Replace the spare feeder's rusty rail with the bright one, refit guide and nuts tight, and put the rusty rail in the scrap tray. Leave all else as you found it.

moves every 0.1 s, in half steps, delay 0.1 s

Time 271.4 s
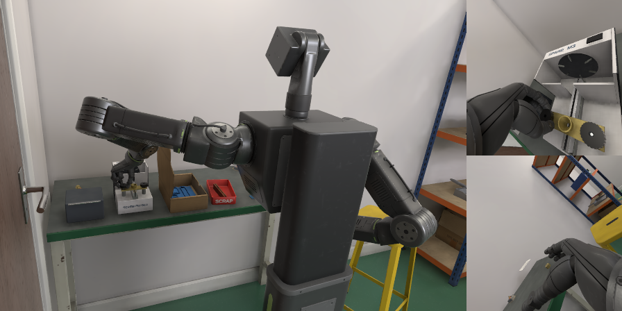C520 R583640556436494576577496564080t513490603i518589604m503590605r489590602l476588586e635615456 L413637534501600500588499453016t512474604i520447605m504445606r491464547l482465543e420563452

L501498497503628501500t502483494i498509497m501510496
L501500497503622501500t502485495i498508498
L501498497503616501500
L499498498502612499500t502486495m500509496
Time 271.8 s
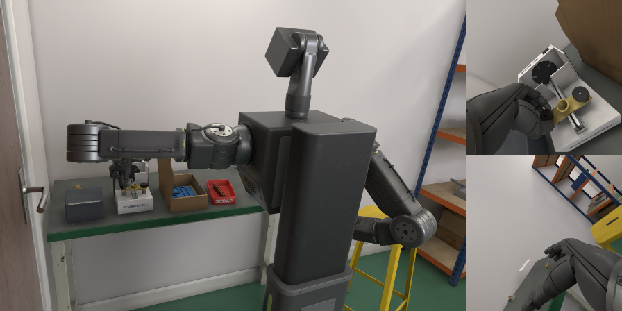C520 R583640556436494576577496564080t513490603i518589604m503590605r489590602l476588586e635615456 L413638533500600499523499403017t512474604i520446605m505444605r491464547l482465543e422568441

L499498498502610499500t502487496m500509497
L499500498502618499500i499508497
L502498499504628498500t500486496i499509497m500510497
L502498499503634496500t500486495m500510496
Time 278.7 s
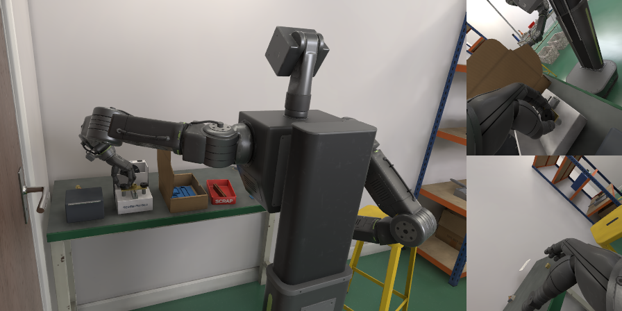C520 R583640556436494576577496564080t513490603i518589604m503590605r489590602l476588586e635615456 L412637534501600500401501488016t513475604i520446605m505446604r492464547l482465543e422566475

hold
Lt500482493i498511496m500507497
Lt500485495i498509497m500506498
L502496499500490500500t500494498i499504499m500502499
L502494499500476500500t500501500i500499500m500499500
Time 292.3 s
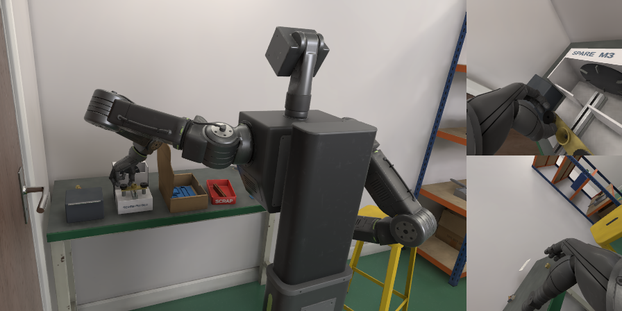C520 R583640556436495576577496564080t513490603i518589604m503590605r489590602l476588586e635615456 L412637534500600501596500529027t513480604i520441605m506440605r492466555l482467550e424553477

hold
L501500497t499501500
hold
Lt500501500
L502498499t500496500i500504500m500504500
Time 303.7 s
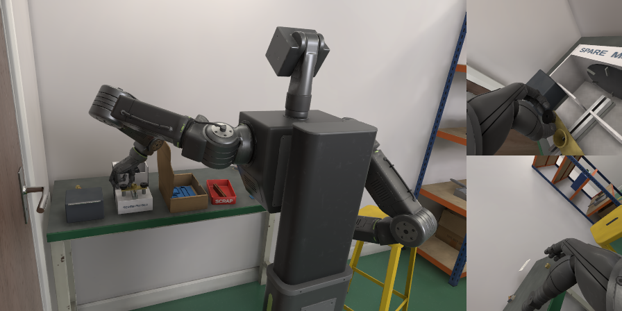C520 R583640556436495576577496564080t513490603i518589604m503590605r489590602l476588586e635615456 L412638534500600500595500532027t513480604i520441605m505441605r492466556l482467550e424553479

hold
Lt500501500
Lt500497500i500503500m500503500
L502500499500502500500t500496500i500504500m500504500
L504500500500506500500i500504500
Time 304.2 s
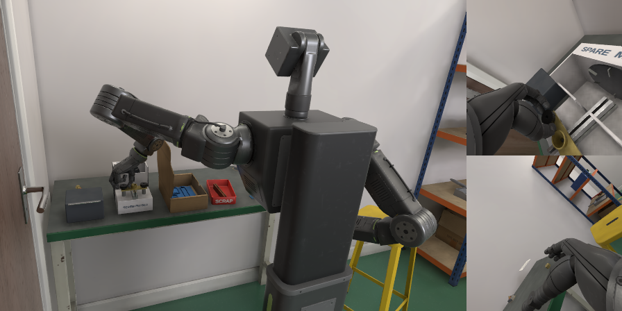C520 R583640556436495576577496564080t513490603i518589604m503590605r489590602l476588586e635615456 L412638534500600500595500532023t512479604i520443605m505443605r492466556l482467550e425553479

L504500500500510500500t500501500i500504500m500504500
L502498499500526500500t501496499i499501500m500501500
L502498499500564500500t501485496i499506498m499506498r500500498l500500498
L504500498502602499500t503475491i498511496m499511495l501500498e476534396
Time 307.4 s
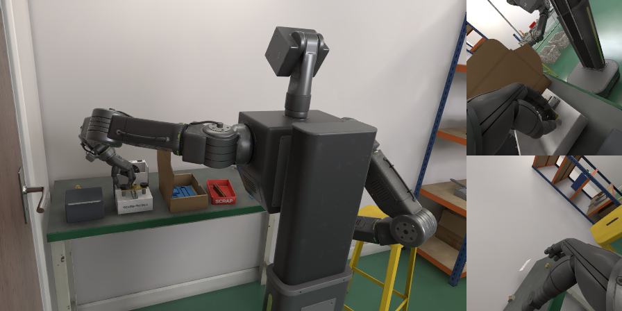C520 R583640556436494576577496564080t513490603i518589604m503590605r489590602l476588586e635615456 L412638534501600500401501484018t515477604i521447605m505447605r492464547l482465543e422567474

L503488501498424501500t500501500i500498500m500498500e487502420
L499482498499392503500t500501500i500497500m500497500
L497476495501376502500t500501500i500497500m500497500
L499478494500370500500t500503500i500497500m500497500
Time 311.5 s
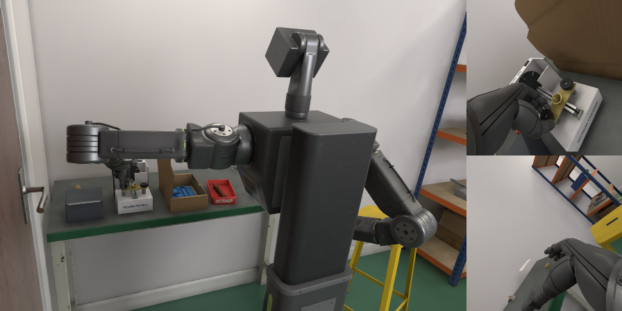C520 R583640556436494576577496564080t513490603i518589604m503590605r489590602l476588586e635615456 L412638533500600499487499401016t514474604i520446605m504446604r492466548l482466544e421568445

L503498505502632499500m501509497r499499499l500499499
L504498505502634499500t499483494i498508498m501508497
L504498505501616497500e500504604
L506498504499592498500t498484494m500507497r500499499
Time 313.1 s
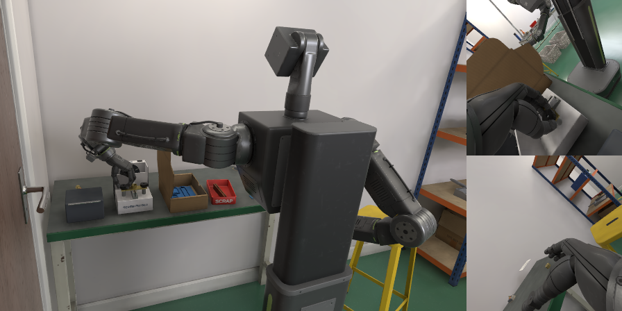C520 R583640556436494576577496564080t513490603i518589604m503590605r489590602l476588586e635615456 L412638534501600501402501482018t516477605i521446605m505447605r492464547l482465542e421567473

L501482497498396501500t501501500i500497500m499498500e488500389
L499478494501378502500t500501499i500497500m500497500
L499478494501372502500t500502499i500497500m500497500
L502486495500370500500t499502500m500497500r500500501l500500501
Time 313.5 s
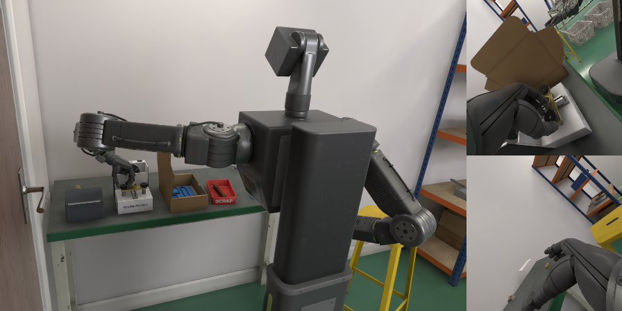C520 R583640556436494576577496564080t513490603i518589604m503590605r489590602l476588586e635615456 L412635534500600499436499424023t516479604i521443605m504444604r492464547l482465542e420567453

L504492498500370500500t498502500i499499500m501497500r500502505l500501502
L504496500502376499500t497501500i499499500r500501504l501502505
L505496502503382501500r500502504l500501503
L505496502503384501500t498500500r500501504l501502503
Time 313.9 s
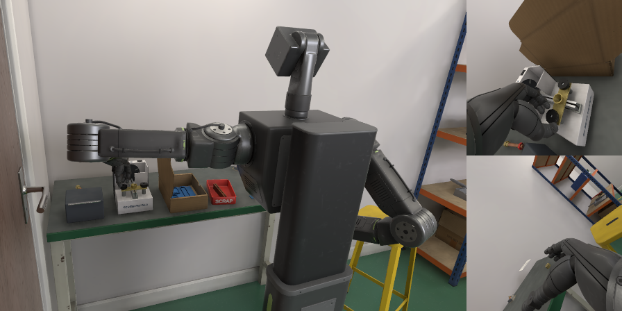C520 R583640556436494576577496564080t513490603i518589604m503590605r489590602l476588586e634615456 L412634533500600498496498400027t514481604i520441605m505441604r492465551l482466545e422568441

L504498503503382501500r500501504l500501502
L500500504504378503500m500499500r500499503l501501502
L499506503504376503500r500500502
L499512503502394504500r500500501l500500501
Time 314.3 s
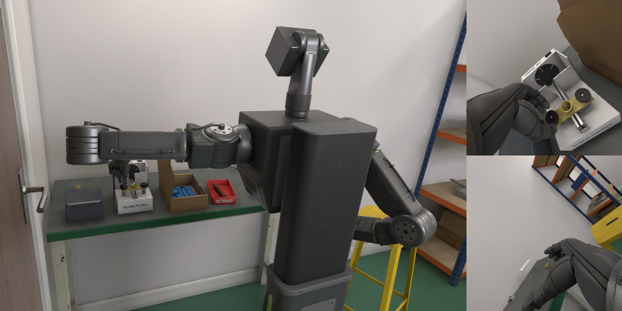C520 R583640556436494576577496564080t513490603i518589604m503590605r489590602l476588586e634615456 L412635533501600500568499427028t513481604i520441605m505440605r492466555l482468548e421567444

L498522501501422502500l500500501
L500520500499454503500
Ll500500501
hold
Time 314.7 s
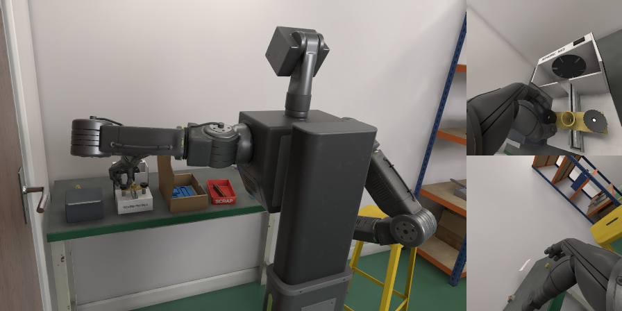C520 R583640556436495576577496564080t513490603i518589604m503590605r489590602l476588586e634615456 L412638534500600501590501456028t513481604i520441605m505440605r492466555l482468549e420567452

hold
hold
L503498501500502500500t500496500i500503500m500503500
L503498501500504500500i500504500
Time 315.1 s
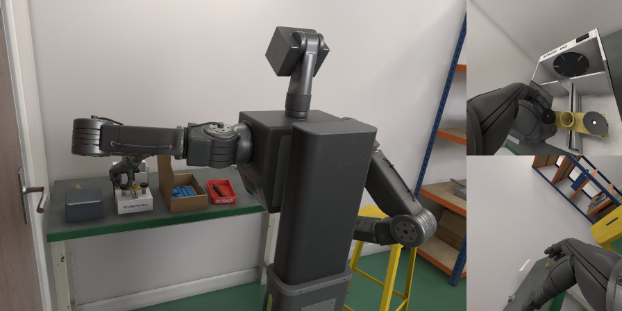C520 R583640556436494576577496564080t513490603i518589604m503590605r489590602l476588586e634615456 L412638534500600501590501456025t513480604i520442605m505441605r492466555l482468550e420567453

L503498501500510500500t500496500m500504500
L502498499500520500500t500496500i500504500m500504500
L502500499500550500500t500501500m500504501
L502500499500584500500t500496499i500501500m501500500
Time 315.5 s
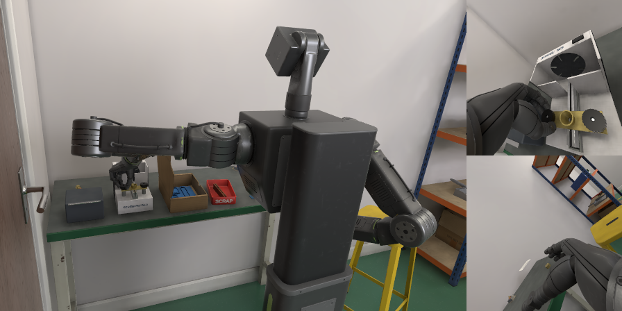C520 R583640556436494576577496564080t513490603i518589604m503590605r489590602l476588586e634615456 L412638534500600500584500445020t513478605i520446605m505445605r492466555l482468550e421568450

L502500499500608500500t500488497i499504499m500503499r500499498l500499499
L502498499500612500500t501479493i499508497m500507496r500500497l501500498
L502496499502580499500t502474490i498512496m499511495
L501496502503542501500t501474489i498513495m499512494r500500498l501499498
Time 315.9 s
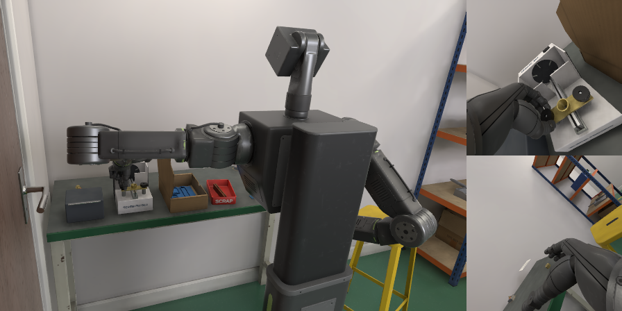C520 R583640556436494576577496564080t513490603i518589604m503590605r489590602l476588586e634615456 L412638534500600499538499407017t514475604i520446605m505445604r492466553l482467548e422569442

Lt501474489i498514495m500513494r500500498l501500498
Lr500500498
Lt500474489m500512495r500500498l500500498
L500496500500506500500t500475490i499513496r500500498l500500498
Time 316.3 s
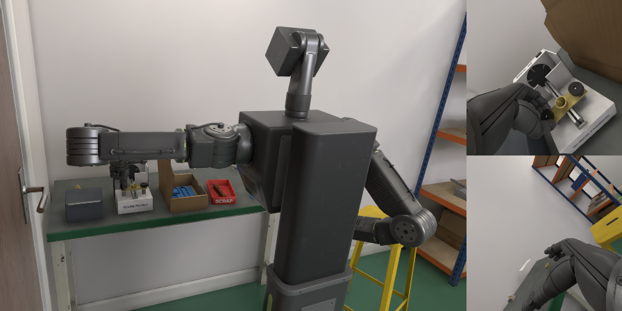C520 R583640556436494576577496564080t513490603i518589604m503590605r489590602l476588586e634615456 L412638534500600500533500405016t515475604i519447605m506446604r492466551l483467546e422569441

L500498500500528500500t500476490i499512496m499511496r500500498
L500498500499554498500t499477491i499511496m500510496r500500498l500499498
L500498500500572500500t499479492i498510497m500509496r500499498
L500496500502576499500t499481493i498509497
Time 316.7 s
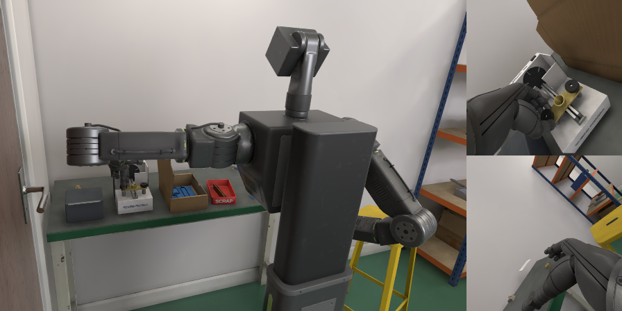C520 R583640556436494576577496564080t513490603i518589604m503590605r489590602l476588586e634615456 L412638534500600499503499400016t514475604i520447605m505446605r492466548l482466543e422569442

L501496502502554499500t499482494m500508497l500499499
L501496502502530499500t498483494i499509497r499499499
Lt498484494i499508497
Lm500507497
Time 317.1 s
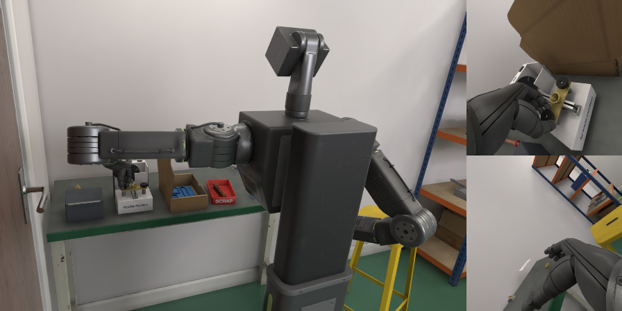C520 R583640556436494576577496564080t513490603i518589604m503590605r489590602l476588586e634615456 L412638534500600500484500401017t514475604i520447605m505446605r491465547l482465543e422569443

Lt498484495r500499499
L501498502500504500500t499479493i498510497m500509496
L501498502500526500500t499477491i498511496m500510495
L501498502500554500500
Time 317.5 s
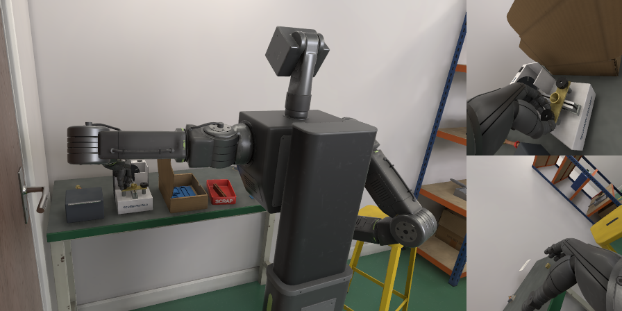C520 R583640556436494576577496564080t513490603i518589604m503590605r489590602l476588586e634615456 L412638534500600500480500402016t514475604i520447605m505446605r492464547l482465543e421569444

L501496502500574500500
L502496504502578499500t499478492m499510496e492498550
L502496504502556499500
hold
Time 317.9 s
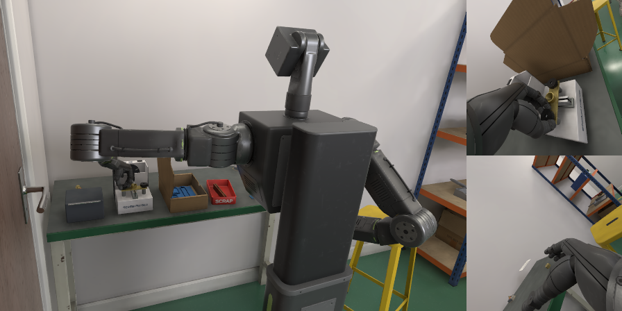C520 R583640556436494576577496564080t513490603i518589604m503590605r489590602l476588586e634615456 L412638534501600500443500418016t515475604i520447605m505446604r492464547l482465543e420569451

Lt497479492i498510497
hold
Lt496480493m500508497
L504496503500504500500t495481493i499510497
L504496503500518500500t495482494m500507497
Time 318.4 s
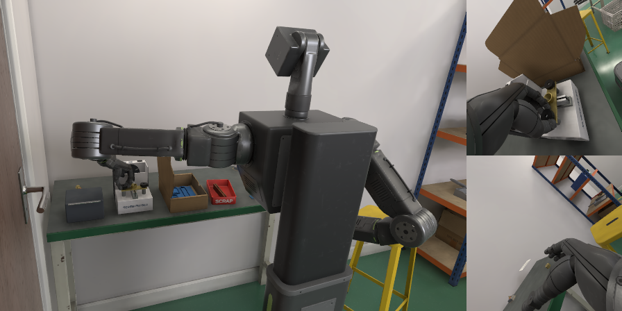C520 R583640556436494576577496564080t513490603i518589604m503590605r489590602l476588586e634615456 L412638534501600500440500420016t516475604i520446605m505446604r492464547l482465543e420569452

L504496503500536500500i499509497
L502498504500548500500t495483494
L502498504500550500500
L504496503500536500500t495483494i499508497m501506497
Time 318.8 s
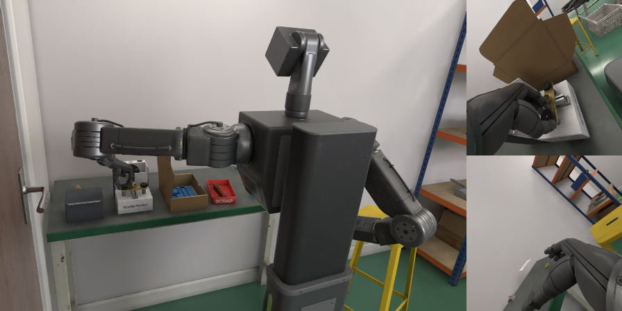C520 R583640556436494576577496564080t513490603i518589604m503590605r489590602l476588586e634615456 L412638534500600500426500433017t514476604i520446605m505446604r492464547l482465543e420570458

Lt497482494i499510497
L504496500t497481493m500506497
Lt497480492i498511496m500507497
hold
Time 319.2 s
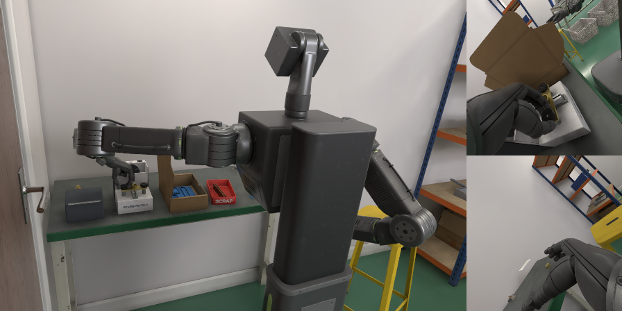C520 R583640556436495576577496564080t513490603i518589604m503590605r489590602l476588586e634615456 L412638534501600500418500442017t513475604i520446605m505447604r492464547l482465543e420570460

L504496500500506500500
L504496500500528500500t498478492i499512496
L504496500500552500500t499476491i499513496m499509497e503502549
L504496500500566500500t499475490m499509496
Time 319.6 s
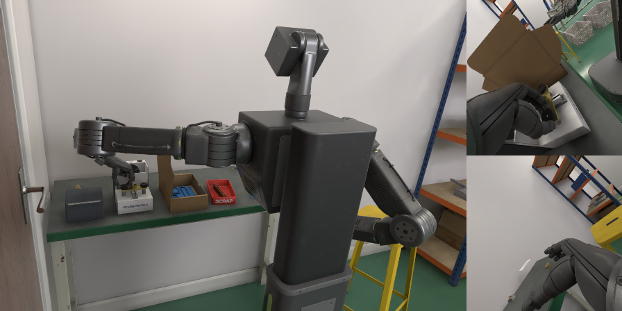C520 R583640556436495576577496564080t513490603i518589604m503590605r489590602l476588586e635615456 L412638534501600500409500458016t513475604i520446605m505448604r492464547l482465543e420570463

L504498500500566500500t499476491e508490569
Re502498499 L506498499500556500500t497479492i498512496m501506497e511470570
L504496498500538500500t495481493i498511497m501504498
Lt493483494i498510497m501501499
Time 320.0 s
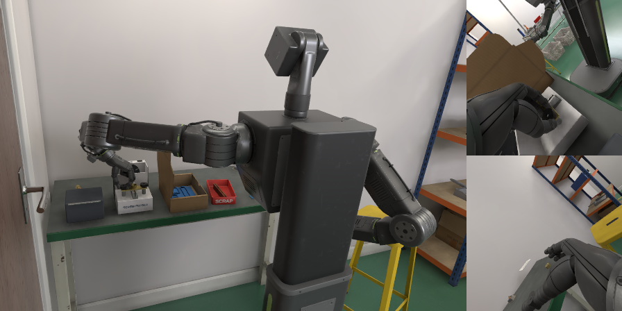C520 R583640556436495576577496564080t513490603i518589604m503590605r489590602l476588586e635615456 L412638534501600500401501485015t517475604i521446605m504451603r492464547l482465543e422567474

Lt491484494i498509497m501500499
Lt490486495i498509497m501499500
Lt491488496
L505498496499498503500t494492498i499506499
L505496496498488501500t500498500i500502500m500500499
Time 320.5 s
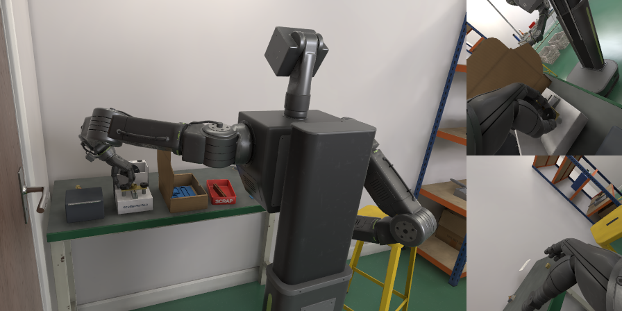C520 R583640556436495576577496564080t513490603i518589604m503590605r489590602l476588586e635615456 L412638534501600500401501486016t515475604i520445605m504449604r492464547l482465543e422567475

L505494496498468501500t501500500i500499500m500499500
L504488494498430501500t501501500i500499500m500498500e488502422
L502482495499396503500t500501500i500498500m500498500
L500476496501374502500t501502500i500497500m500498500
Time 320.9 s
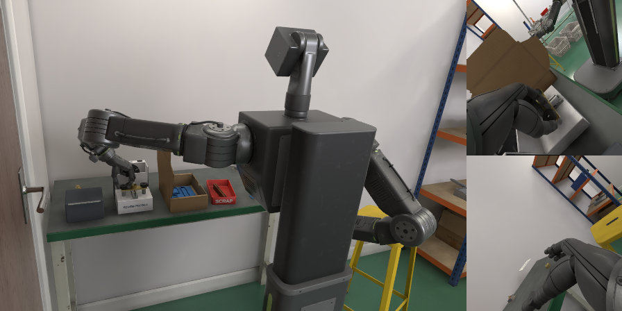C520 R583640556436495576577496564080t513490603i518589604m503590605r489590602l476588586e635615456 L412637534500600499411499455020t516478605i521443606m504446605r492464547l482465543e420567465

L501476497503368501500t501503499i500496499m500497499
L501484497502368499500i500498499
L502492499502372499500t498502500i500499500m500497500r500502502l500502502
L504500500502378499500t497501500m501497501r500502505l500501504
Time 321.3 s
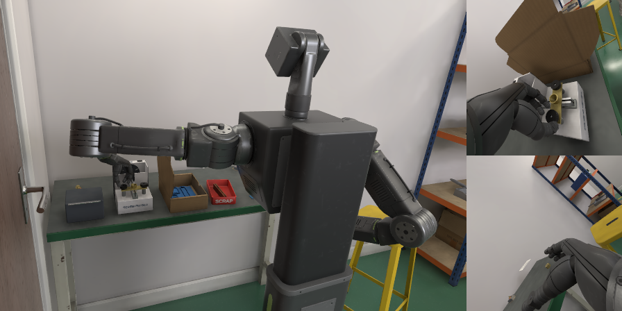C520 R583640556436494576577496564080t513490603i518589604m503590605r489590602l476588586e635615456 L411635533500600498477498403027t516481604i521440605m504443604r492465548l482466543e421567446

L505504502504386500500r500501504
L505510502504404500500t498500500i499501500m501498501r500500506l500500502
L504518503504428500500t498500500r500500504l500500501
L501518502503456501500r500500504l500500501
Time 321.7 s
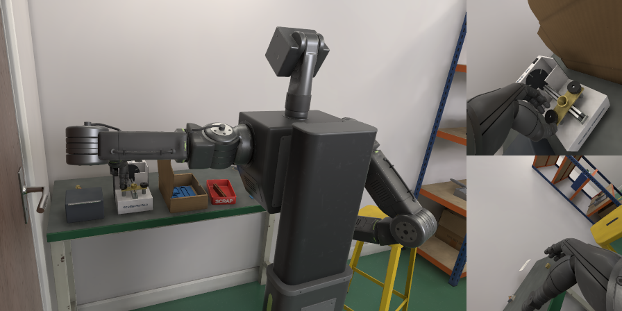C520 R583640556436494576577496564080t513490603i518589604m503590605r489590602l476588586e635615456 L412637533501600500530500405028t513481604i520441605m505441605r492466554l482467547e422568441

hold
Lr500500501l500500501
Ll500500501
Ll500500501
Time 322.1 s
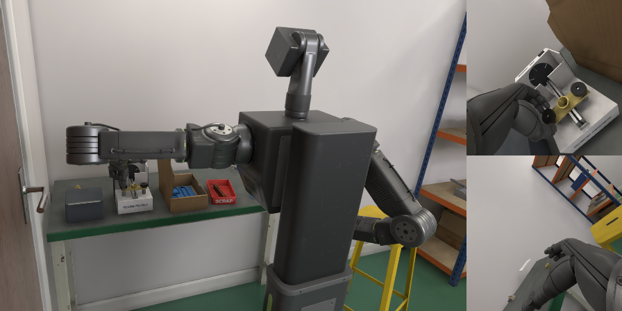C520 R583640556436494576577496564080t513490603i518589604m503590605r489590602l476588586e635615456 L412638533500600500535500406027t513481604i520441605m505441605r492466555l481467548e422568441

Lt500499500i500501500m500501500l501501502
L503498501t500495500i500505500m500505500
L504498503500502500500
L505498502500506500500i500505500m500505500l500500501
L505498502500514500500t500499500i500501500m501500500
L504500500500538500500t501487497i499506498m500505498r500500499l500499499
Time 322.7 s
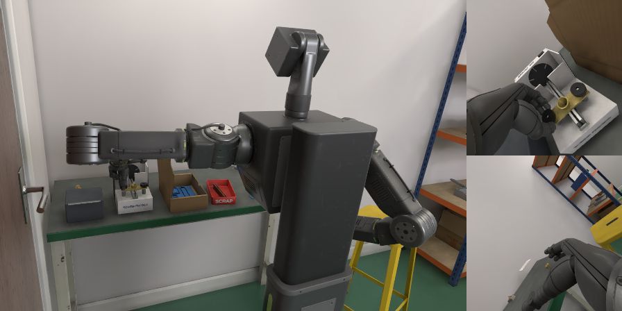C520 R583640556436494576577496564080t513490603i518589604m503590605r489590602l476588586e635615456 L412638534500600500533500406020t512478605i520445606m505445605r492466555l482467550e422568441

L504500498498568501500t503477491i499511496m500510495r500500497l501500498
L502500499500594500500t504472488i498514495m499513494
L501498502500608500500t502477491i499511496m500512495l501500498
L503496505504598498500t498483494i498511497m500510496r500500498l500500498
